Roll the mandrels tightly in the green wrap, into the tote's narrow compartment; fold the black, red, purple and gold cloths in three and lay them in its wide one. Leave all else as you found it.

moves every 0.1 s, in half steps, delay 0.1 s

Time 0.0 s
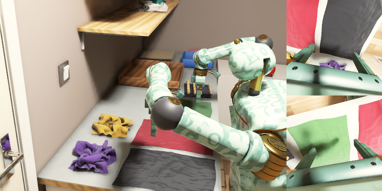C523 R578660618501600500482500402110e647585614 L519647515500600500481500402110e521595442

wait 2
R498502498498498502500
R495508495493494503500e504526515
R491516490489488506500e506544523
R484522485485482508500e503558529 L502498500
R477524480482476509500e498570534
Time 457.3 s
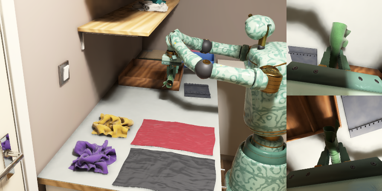C523 R553653699500600499598500478026e606621742 L546650669500600501402500522021e579616607

B500496500
B500495500
B500494500
B500493500
B500493500
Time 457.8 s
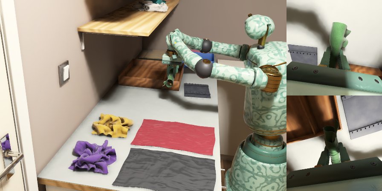C523 R554653701500600499598500478026e606621745 L547650672500600501402500522021e580616609

B500492500
B500491500
B500491500
B500491500
B500491500
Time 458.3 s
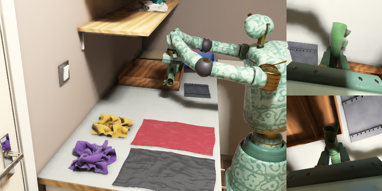C523 R555653705500600499598500478026e607621749 L548650676500600501402500522021e581616614

B500490500
B500489500
B500489500
B500489500
B500489500
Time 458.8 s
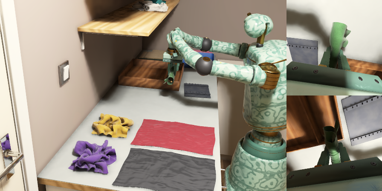C523 R556653711500600499598500478026e608621754 L549650681500600501402500522021e582616619

B500489500
B500489500
B500489500
B500489500
B500489500
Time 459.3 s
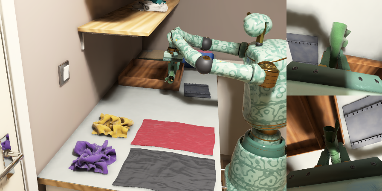C523 R557653717500600499598500479026e609621760 L550650687500600501402500522021e583616625

B500489500
B500490500
B500490500
B500490499
B500491500
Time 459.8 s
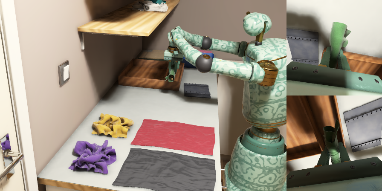C523 R558653722500600499598500478026e610621766 L551650693500600501402500522021e584616630

B500491500
B500492500
B500492500
B500493500
B500493500
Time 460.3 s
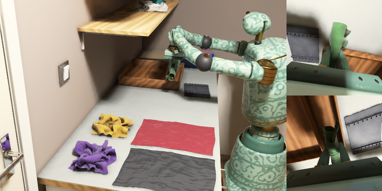C523 R559653727500600499598500478026e611621770 L552650697500600501402500522021e585616635

B500494500
B500495500
B500496500
B500496500
B500497500
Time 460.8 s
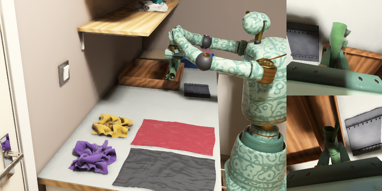C523 R559653730500600499598500478026e612621773 L552650700500600501402500522021e585616638

B500498500
hold
B500499500
hold
B500499500
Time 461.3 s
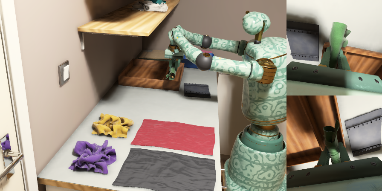C523 R559653731500600499598500478026e612621774 L552650701500600501402500522021e586616639

B500498500
B500497500
B500497500
B500496500
B500495500
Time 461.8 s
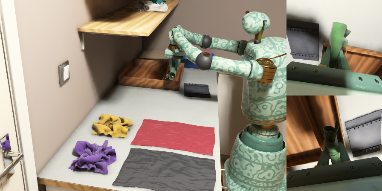C523 R560653732500600499598500478026e612621775 L553650702500600501402500522021e586616640

B500495500
B500494500
B500493500
B500493500
B500493500
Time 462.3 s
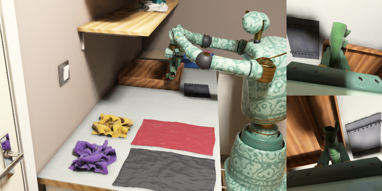C523 R560653735500600499598500478026e613621778 L553650705500600501402500522021e586616643

B500492500
B500491500
B500490500
B500490500
B500490500
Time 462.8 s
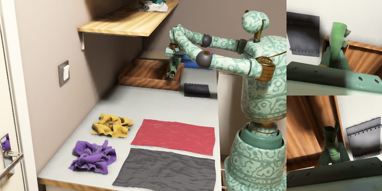C523 R561653740500600499598500478026e614621783 L554650710500600501402500522021e587616648

B500490499
B500489500
B500489500
B500489500
B500489500
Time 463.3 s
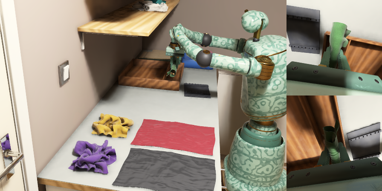C523 R562653745500600499598500478026e615621788 L555650716500600501403500522021e588616653

B500489500
B500489500
B500489500
B500489500
B500489500
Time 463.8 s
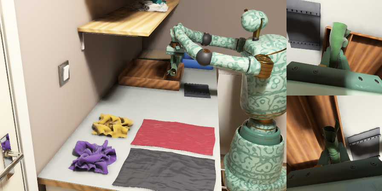C523 R563653751500600499598500478026e616621794 L556650721500600501403500522021e589616659

B500490500
B500490500
B500490500
B500490500
B500491499
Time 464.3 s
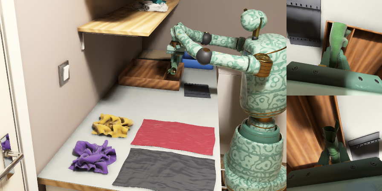C523 R564653756500600499598500478026e617621800 L557650726500600501403500522021e590616664

B500492500
B500492500
B500492500
B500493500
B500494500
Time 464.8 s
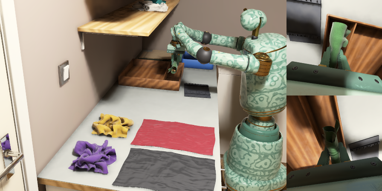C523 R565653761500600499598500478026e618621804 L558650731500600501403500522021e591616669

B500495500
B500495500
B500496500
B500496500
hold
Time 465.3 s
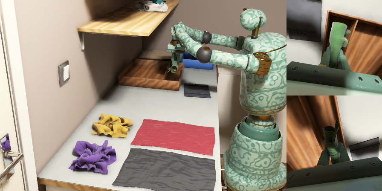C523 R566653763500600499598500478026e618621807 L559650734500600501403500522021e592616672

B500498500
hold
B500498500
B500494500
B500489500
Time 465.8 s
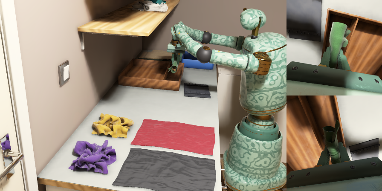C523 R566653765500600499598500478026e619621808 L559650735500600501403500522021e592616673

B500489500
hold
hold
L501498494500498500500
hold
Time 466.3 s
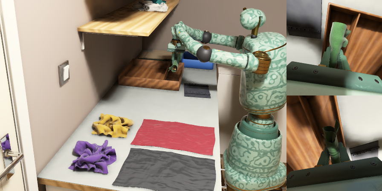C523 R567653768500600499598500478026e619621812 L559650738500600501402500522021e593616677

hold
hold
hold
hold
hold
R502506500 L502506500
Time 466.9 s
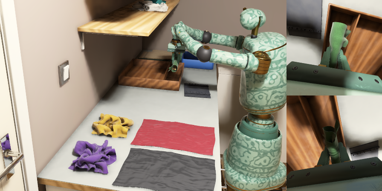C523 R567653768500600499598500478026e619621812 L560650738500600500402500522021e593616676

R502516500500498500500 L504514499500498500500
R500524500 L506522499
R500528500500498500500 L504528499500498500500
R502530498502498500500 L504530499500498500500
R502532500 L504532499
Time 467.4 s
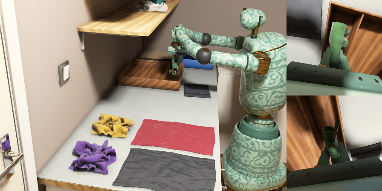C523 R567658768500600499598500480026e619625812 L560655738500600500402500520021e592619675

R500532500 L504532499
R500532500 L504530501
R500532500 L502530500
R500530500 L502530500500500500500
R500528500 L500528500
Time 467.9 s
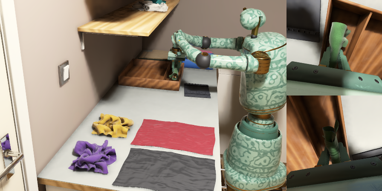C523 R566668768500600500598500480026e620631812 L561664738500600500402500519022e592625674

R498526500 L500524500
R496520501 L498520502
R494516501 L496514501
R492512501e500518490 L492512501
R489512502 L489510502
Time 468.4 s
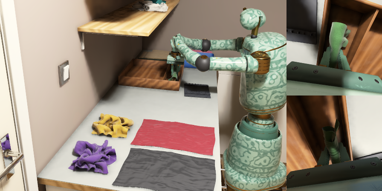C523 R565674768500600500598500480026e620636812 L559670738500600500402500519022e592629675

R489510502 L489508502
R489508502 L489506502
R491508503 L492506501
R491508503 L492506501
R491506503 L491506503
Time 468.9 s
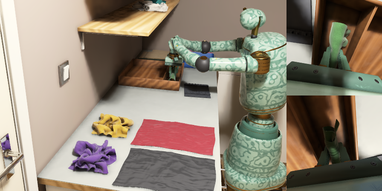C523 R562677769500600500598500480026e619639809 L556673739500600500402500519021e592631677

R491504503 L492506501
R494504501 L494504501
R496502499 L496502499
R498500500 L498498500
hold
